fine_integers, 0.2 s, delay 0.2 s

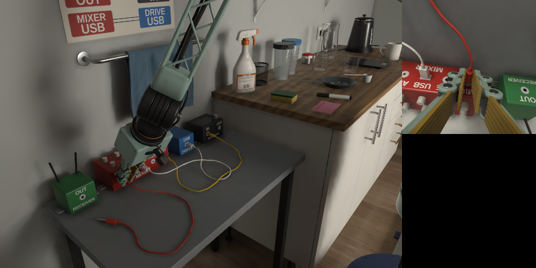R 636 -776 63, 0 -58 -82, 100 0 0, 13. Camera 1062 -56 584, -66 -62 -43, -67 74 -3
63582,-77565,6257,18723,18689,-5986,1307

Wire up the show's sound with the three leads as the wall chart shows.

63598,-79064,6240,18659,18611,-6066,0
